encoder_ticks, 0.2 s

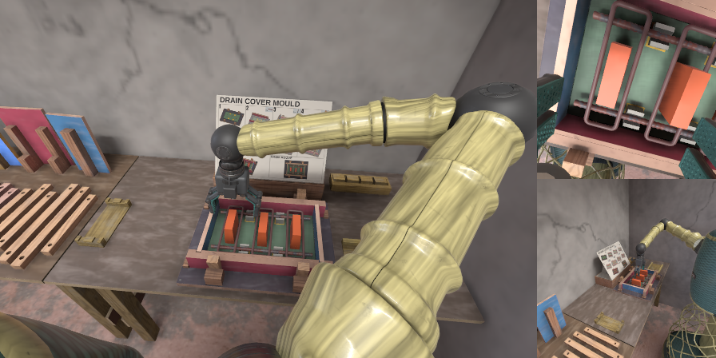R joints 116 60 55 130 -88 -73 83, 563 -255 932, 1 0 -100, -31 -95 0, 112. Torso joints 648. Base. Camera 66 -222 1492, 72 -19 -67, -23 -97 3
3368,2730,2677,3522,1050,1220,2996,112,648,0,0,2048

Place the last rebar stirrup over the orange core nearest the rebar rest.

3417,2792,2686,3563,1080,1167,2976,112,648,0,0,2048
